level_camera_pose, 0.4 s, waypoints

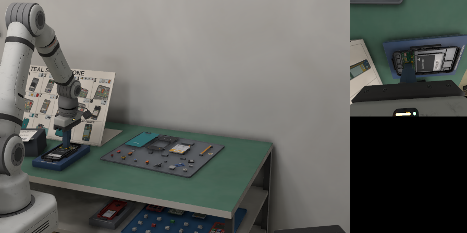R -413 696 1787, -13 99 6, -37 1 -93, 0. Base. Camera 1539, 0 31 95, 100 1 0
R397674697487599506463501407000 B500500500

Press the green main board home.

R397671697487599505463500407004
